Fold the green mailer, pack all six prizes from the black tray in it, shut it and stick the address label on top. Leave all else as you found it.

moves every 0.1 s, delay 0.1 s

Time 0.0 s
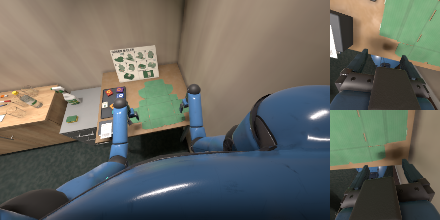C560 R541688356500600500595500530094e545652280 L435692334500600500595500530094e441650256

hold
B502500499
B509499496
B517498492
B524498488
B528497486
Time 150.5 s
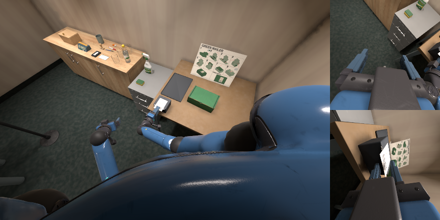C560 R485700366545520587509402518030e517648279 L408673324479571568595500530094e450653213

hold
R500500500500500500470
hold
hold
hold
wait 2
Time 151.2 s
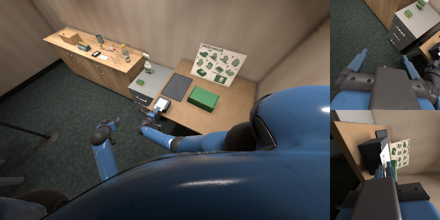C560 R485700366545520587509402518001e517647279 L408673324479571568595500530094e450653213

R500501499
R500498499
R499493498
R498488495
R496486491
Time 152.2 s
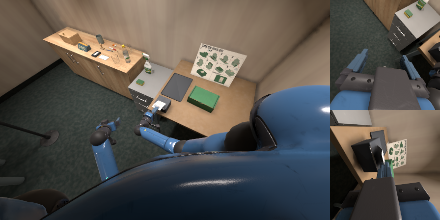C560 R482685360545521587509402519000e523650273 L408673324479571568595500530094e450653213

R496470485
R517481495500500500500
R541494509499501501500
R553501516499502501500
R555502517499501501500
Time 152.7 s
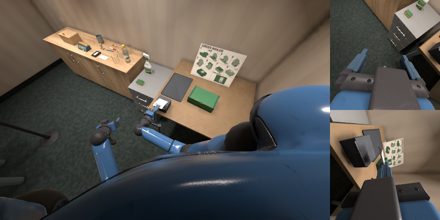C560 R492676359545523586510403520000e536653268 L408673324479570568595500530094e450653213

R554502516498501501500
R553501515
R552501515499501500500
R553502515499502501500
R554502515498502501500
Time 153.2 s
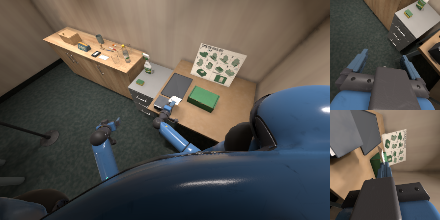C560 R521677368547526585512403523000e548654259 L408673324479570568595500530094e450653213

R554502516498501501500
R554501516499501501500
R553501515499501501500
R552502515498501501500
R553502515498502501500
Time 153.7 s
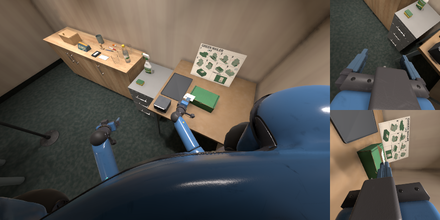C560 R550678377548530583515405526000e549654253 L408673324479571568595500530094e450653213

R554501516
R554502516498501501500
R553502516498501501500
R550502515499502501500
R531501509
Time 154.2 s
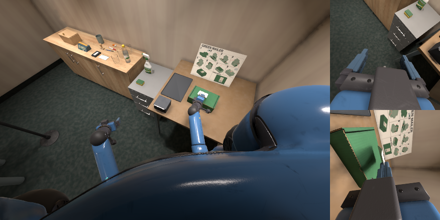C560 R579679386549533581517406529000e546654260 L408673324479571568595500530094e450653213

R511500503
R501500500
hold
hold
hold
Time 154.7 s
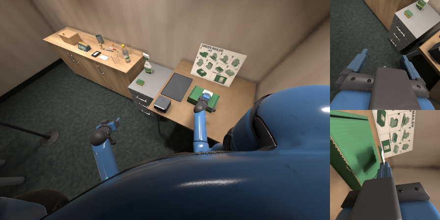C560 R584679387550534580518406528000e546654261 L408673324479571568595500530094e450653213

R501509501499500500500
R502518501
R502519500
R500516499
R499514499
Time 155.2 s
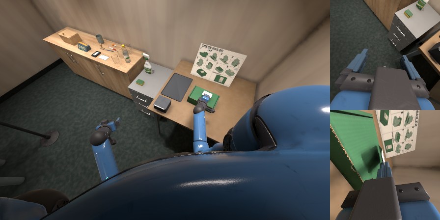C560 R585686387550534580518406529000e546654262 L408673324479571568595500530094e450653213

R499513498
R499513497
R498513497
R498512498
R499511498500500500514
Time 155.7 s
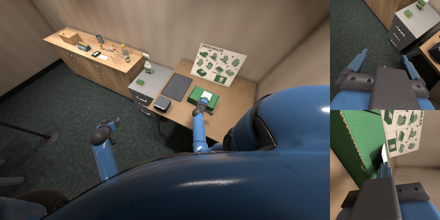C560 R584693386550534580518406529000e546654262 L408673324479571568595500530094e450653213

hold
R500500500
R500498500
R499497499
R496495494
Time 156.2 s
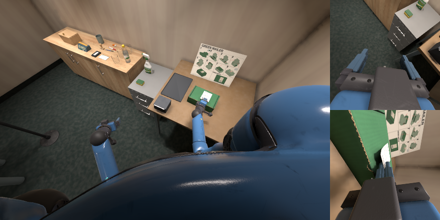C560 R584695386550534580518406529014e546654262 L408673324479571568595500530094e450653213

R493494488
R491495484
R491495485
R494496491
hold
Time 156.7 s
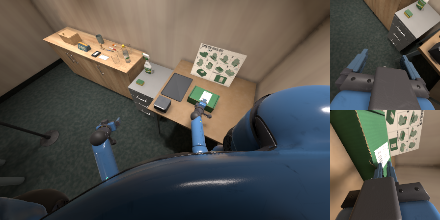C560 R580692379550534580518406529014e546654255 L408673324479570568595500530094e450653213

hold
hold
hold
R505501506494500504486
R509503512487500508500
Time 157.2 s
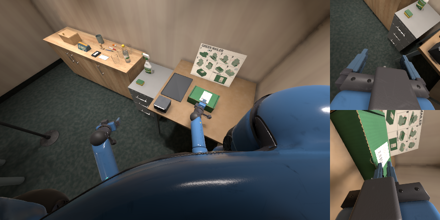C560 R581692380549538578520408533014e546654256 L408673324479571568595500530094e450653213

R510504516483500510500
R511505518481500512500
R509506517482500512500
R505508511487499509500
R503510505492500505500
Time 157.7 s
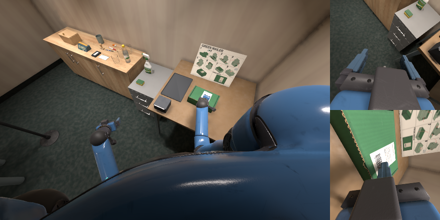C560 R585695388539566564535425557000e549653273 L408673324479571568595500530094e450653213

R502512501
R501510500
R500507499
R501504501
R505495506
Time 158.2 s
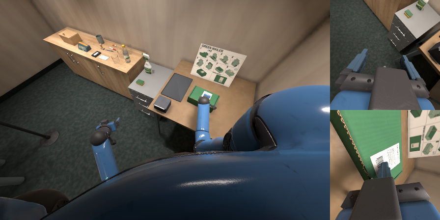C560 R586698390538569561537428559000e550653276 L408673325479570568595500530094e450653214

R509490514
R513492521
R511501518
R506509509
R501512502
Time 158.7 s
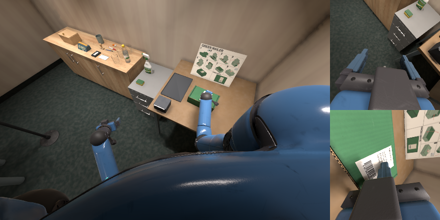C560 R591697397538570560537429560000e551651284 L408673324479571568595500530094e450653213

R500507499
R501504501
R505496506
R509490514
R512492521
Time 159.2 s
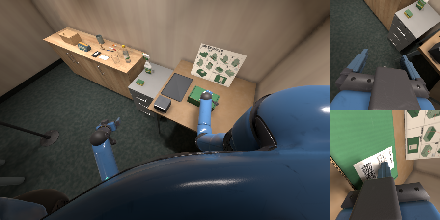C560 R593696400538570560537429560000e553650287 L408673324479571568595500530094e450653213

R511501518
R506509509
R501512501
R500507499
R500501498
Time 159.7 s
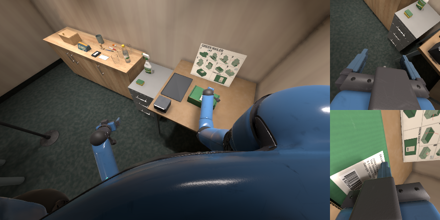C560 R596698406538569561537428559000e555648294 L408673325479570568595500530094e450653214

R500486498
R499471493499500501540
R497464478500499500540
R495467462500500500540
R493469454500500500540
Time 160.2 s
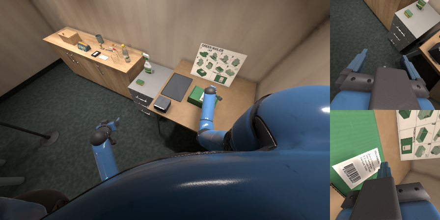C560 R595686398537570560537429560013e552651283 L408673324478571567595500530094e450653212

R493471452500500500540
R494473453500500500540
R495478461500500500540
R498488479500500500530
hold
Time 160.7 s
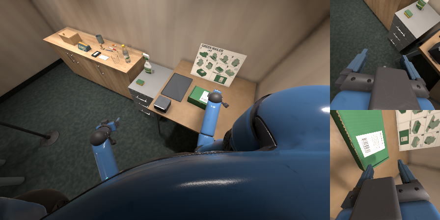C560 R592672375537570561537429560092e548654267 L408673324479570568595500530094e450653213

R500500500
hold
hold
hold
hold
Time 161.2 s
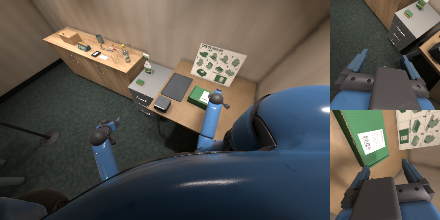C560 R592672375537570561537429560094e548654267 L408673324479571568595500530094e450653213

hold
hold
hold
hold
hold
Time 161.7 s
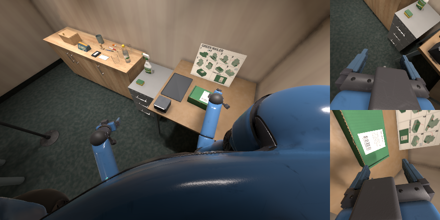C560 R592672375537570561537429560094e548654267 L408673324479571568595500530094e450653213

hold
hold
hold
hold
hold
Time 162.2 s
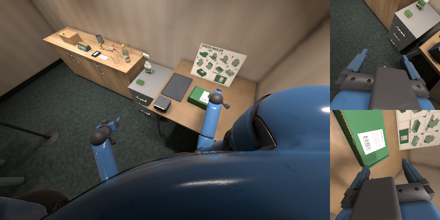C560 R592672375537570561537429560094e548654267 L408673324479571568595500530094e450653213

done
